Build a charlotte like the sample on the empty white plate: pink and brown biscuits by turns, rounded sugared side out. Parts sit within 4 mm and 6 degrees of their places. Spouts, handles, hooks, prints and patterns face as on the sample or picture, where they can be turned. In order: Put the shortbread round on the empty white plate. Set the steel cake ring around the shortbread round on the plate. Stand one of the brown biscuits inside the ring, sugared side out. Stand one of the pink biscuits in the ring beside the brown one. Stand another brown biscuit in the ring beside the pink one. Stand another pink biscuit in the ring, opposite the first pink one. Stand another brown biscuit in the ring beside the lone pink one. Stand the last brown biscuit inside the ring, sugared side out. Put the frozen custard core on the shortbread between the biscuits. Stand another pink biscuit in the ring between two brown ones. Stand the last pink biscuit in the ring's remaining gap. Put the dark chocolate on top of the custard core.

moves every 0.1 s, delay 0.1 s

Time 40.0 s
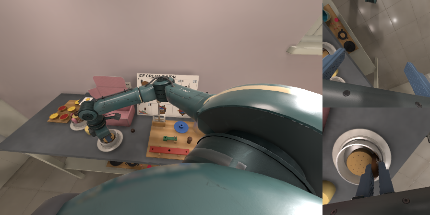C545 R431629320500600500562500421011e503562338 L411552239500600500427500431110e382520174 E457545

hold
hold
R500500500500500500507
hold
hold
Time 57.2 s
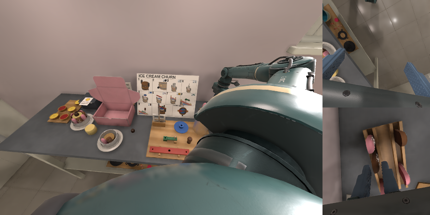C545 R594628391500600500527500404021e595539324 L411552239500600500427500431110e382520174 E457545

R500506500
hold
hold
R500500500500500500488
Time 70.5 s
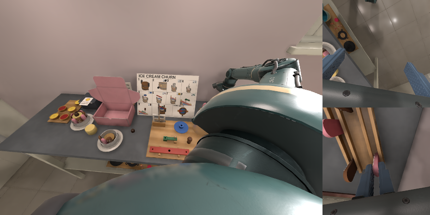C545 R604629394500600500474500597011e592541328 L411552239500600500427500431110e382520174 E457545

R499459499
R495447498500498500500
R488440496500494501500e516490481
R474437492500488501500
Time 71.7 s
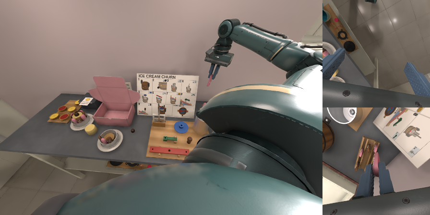C545 R564574381500600501422500563011e601533317 L411552239500600500427500431110e382520174 E457545

R445501482500475501500
R447501483500476500500
R446500483499476500500
R446500483499476500500
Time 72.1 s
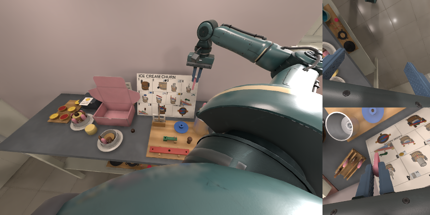C545 R540575373500600501405500531011e595536324 L411552239500600500427500431110e382520174 E457545

R446500483500476501500
R446500483500476501500
R446500483500476500500e463510526
R446500483500477500500e459508524
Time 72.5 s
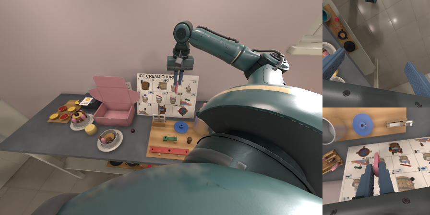C545 R516575365500600500400500494011e582541336 L411552239500600500427500431110e382520174 E457545

R446500482500476500500e456506522
R447501482499476500500e453506519
R446503483500476500500e452501516
R446512484500477501500e454499512
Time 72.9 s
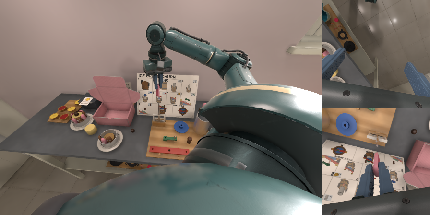C545 R493575357500600500409500458011e562544346 L411552239500600500427500431110e382520174 E457545

R447522483500477501500
R447536483500476500500
R446549483500476500500
R446555482500476500500
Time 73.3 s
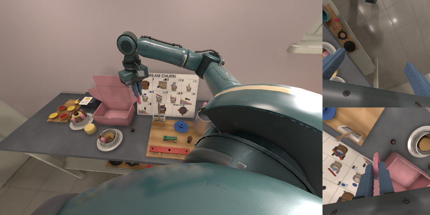C545 R469583350500600500430501429011e542545350 L411550239500600500427500431110e382519174 E457545

R447552482500476501500
R447541483500476501500
R448528484500477501500
R453516485500479501500e455501484
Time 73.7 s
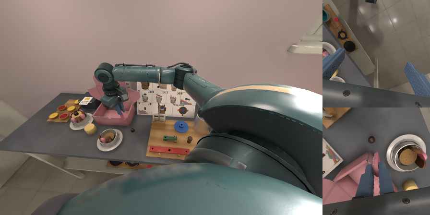C545 R445604342501600500461500408011e519555346 L411550239500600500427500431110e382519174 E457545

R461506487500482500500
R473500492500488501500
R487501496500494501500
R495500499
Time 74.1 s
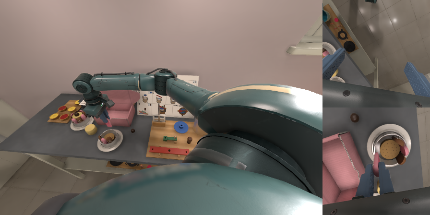C545 R428610336500600500486500401011e503556340 L411552239500600500427500431110e382520174 E457545

hold
hold
R500505501
R500512501
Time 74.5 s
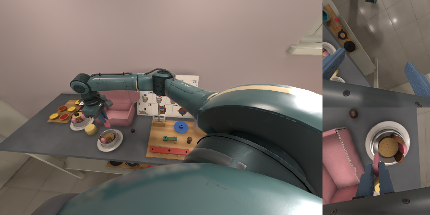C545 R427610336500600500488500401011e502556339 L411552239500600500427500431110e382520174 E457545

R500520501
R499525501
R499525501
R500523500
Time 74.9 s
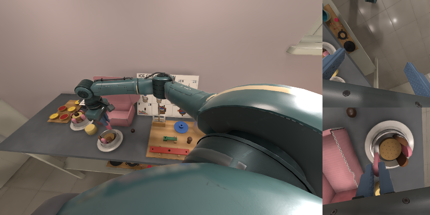C545 R426617337500600500488500401011e501559338 L411552239500600500427500431110e382520174 E457545

R500519500
R500516500
R500512500
R501510500
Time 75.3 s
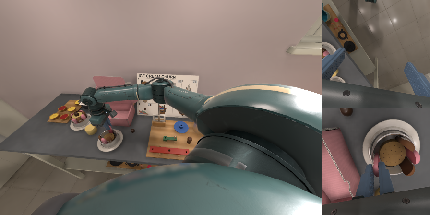C545 R426626337500600500488500401011e501563336 L411552239500600500427500431110e382520174 E457545

R500507500
hold
R500501500
hold
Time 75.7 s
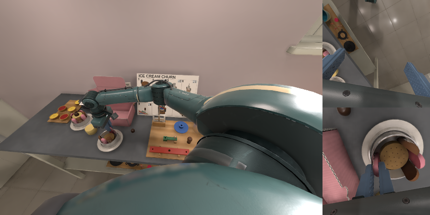C545 R426629337500600500488500401011e501565336 L411552239500600500427500431110e382520174 E457545

hold
hold
R500500500500500500507
hold
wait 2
